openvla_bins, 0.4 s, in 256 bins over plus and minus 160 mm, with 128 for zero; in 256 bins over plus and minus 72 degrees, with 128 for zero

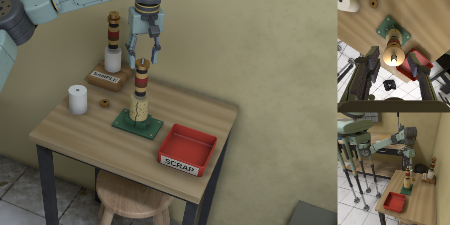R -72 -151 1221, -11 76 64, 94 -13 31, 53. Camera 920, 10 -76 -64

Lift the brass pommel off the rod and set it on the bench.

128 131 130 128 128 128 21
